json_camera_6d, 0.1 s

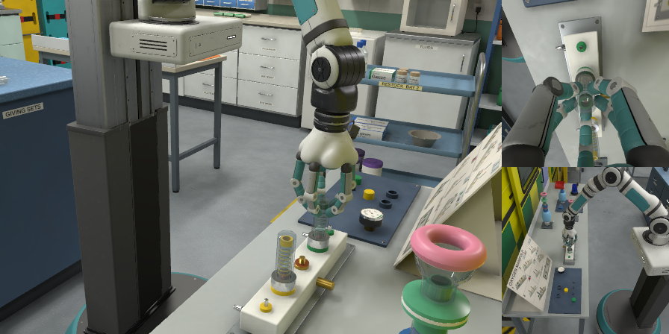R 130 70 889, -4 93 38, 1 38 -93, 23, tips 0 -19 147, 18 -7 146, 12 15 146, -11 17 146, -20 -5 146. Base. Camera 515, 4 -93 -38
{"arm": {"position": [0.130, 0.070, 0.889], "rotation": [0.999, 0.036, 0.022, 0.007, 0.377, -0.926], "gripper": 0.023, "thumb": [0.000, -0.019, 0.147], "index": [0.018, -0.007, 0.146], "middle": [0.012, 0.015, 0.146], "ring": [-0.011, 0.017, 0.146], "little": [-0.020, -0.005, 0.146]}, "base": [0.000, 0.000, 0.000]}

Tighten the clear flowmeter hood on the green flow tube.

{"arm": {"position": [0.129, 0.070, 0.889], "rotation": [0.901, 0.199, -0.386, -0.432, 0.323, -0.842], "gripper": 0.008, "thumb": [0.000, -0.004, 0.138], "index": [0.001, 0.001, 0.135], "middle": [-0.003, -0.002, 0.133], "ring": [0.001, -0.002, 0.133], "little": [0.001, -0.001, 0.134]}, "base": [0.000, 0.000, 0.000]}
